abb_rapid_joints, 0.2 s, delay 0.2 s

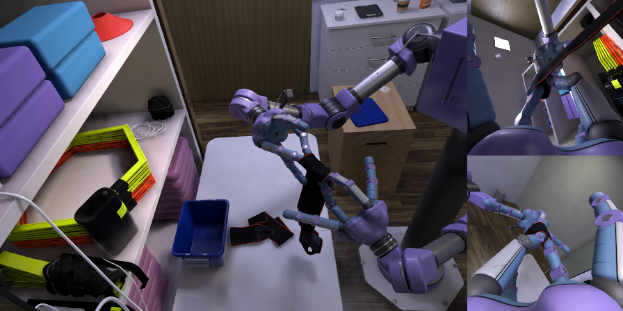R joints 51 16 73 142 -121 81, 683 -134 546, 0 100 -10, 100 -1 -9, 0, tips 0 -11 182, 116 0 177, 0 7 182, -115 0 177. L joints 37 -7 75 131 -97 -45, 670 -59 505, 0 -94 34, 8 -34 -94, 14, tips 0 17 179, 146 0 157, 0 -16 179, -146 0 158. Camera 1078 303 1140, -30 -66 -69, -83 54 -15
T_ROB_R: MoveAbsJ [50.7,15.8,73.1,141.8,-120.9,80.6], vmax, fine, tool0;
T_ROB_R: g_MoveTo 0.0;
T_ROB_R: Set_thumb [0.0,-11.3,182.2];
T_ROB_R: Set_index [115.5,0.0,176.9];
T_ROB_R: Set_middle [0.2,6.8,182.3];
T_ROB_R: Set_ring [-115.1,-0.1,177.1];
T_ROB_L: MoveAbsJ [36.6,-7.5,74.7,130.8,-96.9,-45.3], vmax, fine, tool0;
T_ROB_L: g_MoveTo 13.6;
T_ROB_L: Set_thumb [0.0,16.9,178.7];
T_ROB_L: Set_index [145.9,0.0,157.2];
T_ROB_L: Set_middle [0.1,-16.3,178.7];
T_ROB_L: Set_ring [-145.5,0.0,158.1];

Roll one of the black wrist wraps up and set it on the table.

T_ROB_R: Set_thumb [0.0,3.9,173.8];
T_ROB_R: Set_index [115.1,0.0,177.1];
T_ROB_R: Set_middle [0.2,-10.7,173.3];
T_ROB_R: Set_ring [-115.3,0.0,177.0];
T_ROB_L: MoveAbsJ [37.1,-9.7,74.6,128.2,-95.9,-45.4], vmax, fine, tool0;
T_ROB_L: g_MoveTo 14.1;
T_ROB_L: Set_thumb [0.0,16.3,179.0];
T_ROB_L: Set_index [146.0,0.0,157.1];
T_ROB_L: Set_middle [0.1,-16.7,178.9];
T_ROB_L: Set_ring [-146.2,0.0,157.7];
